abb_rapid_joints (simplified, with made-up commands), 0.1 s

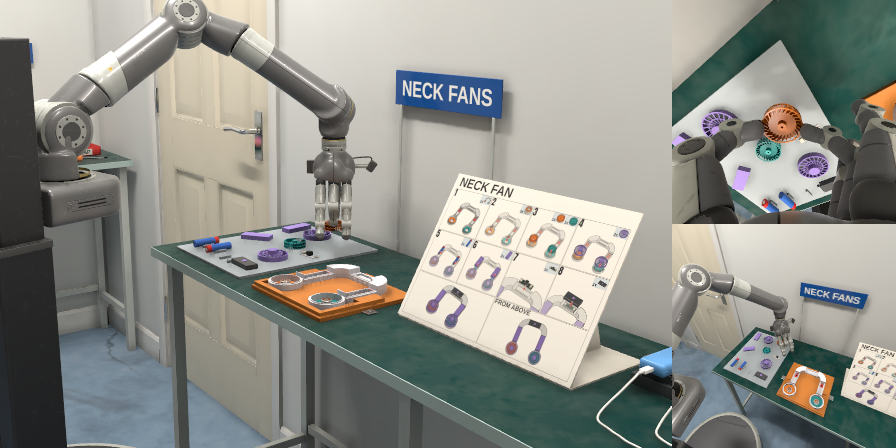R joints 6 51 -40 87 19 65 66, 582 -337 878, 0 0 -100, -78 -62 0, 44, tips 0 -37 160, 30 96 176, 0 30 160, -30 103 173. Torso joints 739. Camera -984 -1645 1378, 75 62 -24, 64 -77 1
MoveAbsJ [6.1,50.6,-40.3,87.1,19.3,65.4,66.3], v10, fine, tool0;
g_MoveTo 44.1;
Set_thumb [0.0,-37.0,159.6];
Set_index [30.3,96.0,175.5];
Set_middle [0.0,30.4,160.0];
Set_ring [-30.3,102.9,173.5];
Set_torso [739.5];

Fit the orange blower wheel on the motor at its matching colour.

MoveAbsJ [9.0,46.9,-40.1,94.0,19.6,61.9,60.3], v400, fine, tool0;
g_MoveTo 29.3;
Set_thumb [0.0,-29.2,156.6];
Set_index [30.3,95.6,175.7];
Set_middle [0.0,17.8,155.1];
Set_ring [-30.3,108.2,169.4];
